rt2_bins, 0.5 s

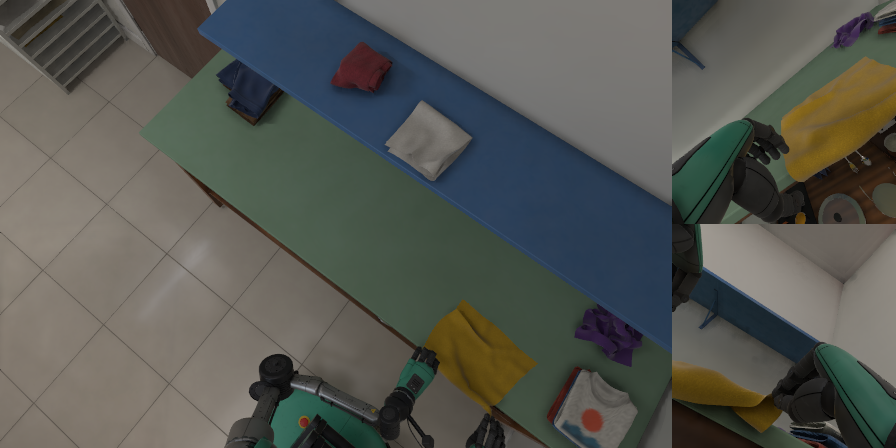R 509 -231 28, 98 15 -14, 13 2 99, 0, tips 13 42 124, 20 48 125, 4 48 125, -13 47 121, -28 49 109. L 512 -8 48, 33 -3 -94, -94 6 -33, 50, tips 15 -14 124, 21 -80 125, 4 -80 125, -13 -80 121, -27 -83 109. Base. Camera 439 242 1219, 21 17 -96, 61 -80 0

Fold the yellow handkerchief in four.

0 131 129 125 128 128 128 255 128 128 128 128 128 128 128 128 128 128 128 128 128 128 128 143 127 123 132 188 129 122 128 128 128 128 128 128 128 128 128 128 128 128 128 128 128 128 128 128
